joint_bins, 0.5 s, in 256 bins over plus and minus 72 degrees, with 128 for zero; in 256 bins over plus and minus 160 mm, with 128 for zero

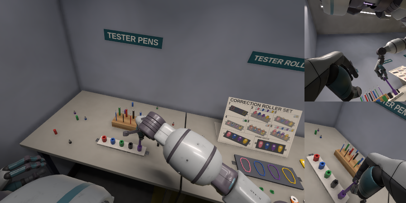R joints 71 65 -59 136 44 -66 47, 572 -177 984, 8 3 -100, 92 39 8, 0, tips 21 45 153, 24 72 155, 9 55 79. L joints -36 9 16 137 147 -50 -123, 293 177 966, 78 -57 -26, -21 15 -96, 30, tips 22 -33 154, 30 -83 155, 6 -84 154. Torso joints 487. Base. Camera 74 -304 1598, 79 13 -60, 23 -97 8

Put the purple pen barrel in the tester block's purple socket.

126 128 127 127 125 130 128 0 129 128 128 128 128 128 128 129 128 128 128 128 128 128 128 128 64 128 128 128 128 128 128 128 128 128 128 128 128 128
